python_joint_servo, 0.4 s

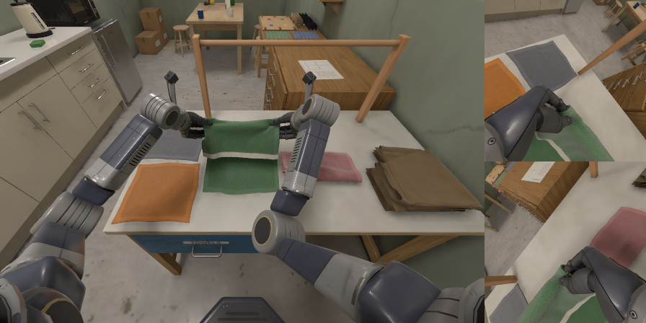R joints -30 54 43 83 -17 -84 70, 667 -113 1001, 47 72 -51, 48 -69 -54, 0, tips 15 43 124, 22 52 126, 2 48 125, -13 47 122, -28 49 109. L joints 33 63 -60 83 41 -73 122, 668 125 1002, 47 -72 -51, -48 -69 53, 0, tips 14 -39 125, 22 -51 126, 8 -51 126, -13 -47 122, -27 -49 109. Torso joints 559. Base. Head 0 48. Camera 113 1 1418, 67 0 -75, 0 -100 0
right.servo_j([-0.531, 0.943, 0.749, 1.451, -0.293, -1.471, 1.227])
right.gripper.move(0.000)
right.move_thumb(0.015, 0.043, 0.124)
right.move_index(0.022, 0.052, 0.126)
right.move_middle(0.002, 0.048, 0.125)
right.move_ring(-0.013, 0.047, 0.122)
right.move_little(-0.028, 0.049, 0.109)
left.servo_j([0.574, 1.099, -1.046, 1.449, 0.712, -1.267, 2.121])
left.gripper.move(0.000)
left.move_thumb(0.014, -0.039, 0.125)
left.move_index(0.022, -0.051, 0.126)
left.move_middle(0.008, -0.051, 0.126)
left.move_ring(-0.013, -0.047, 0.122)
left.move_little(-0.027, -0.049, 0.109)
torso.move(0.559)
base.move(0.000, 0.000, 0.000)
head.move(0.000, 0.838)

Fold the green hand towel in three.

right.servo_j([-0.540, 0.932, 0.752, 1.475, -0.290, -1.484, 1.225])
right.move_thumb(0.021, 0.085, 0.097)
right.move_index(0.018, 0.024, 0.112)
right.move_middle(0.005, 0.038, 0.118)
right.move_little(-0.028, 0.050, 0.109)
left.servo_j([0.585, 1.089, -1.047, 1.474, 0.708, -1.280, 2.126])
left.move_thumb(0.022, -0.085, 0.097)
left.move_index(0.018, -0.025, 0.112)
left.move_middle(0.005, -0.039, 0.119)
base.move(0.004, 0.000, 0.000)
head.move(0.001, 0.838)
